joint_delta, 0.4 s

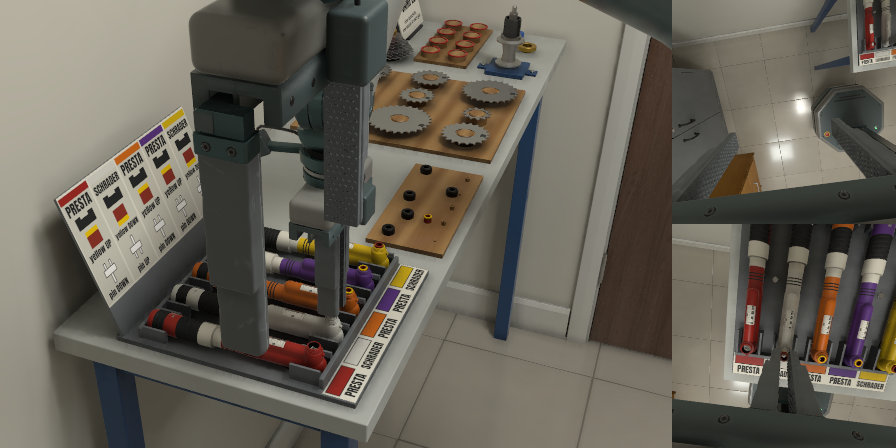R joints 106 -3 -112 98 -76 66 -85, 494 125 925, 0 0 -100, 0 -100 0, 11. L joints 15 121 9 112 128 -99 23, 360 500 1252, 0 0 -100, 0 -100 0, 128. Torso joints 695. Base. Camera 180 886 1542, 32 -79 -53, -92 -38 1

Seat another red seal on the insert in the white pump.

R504493483500504481679490 L499500500499500500500500 B500500500
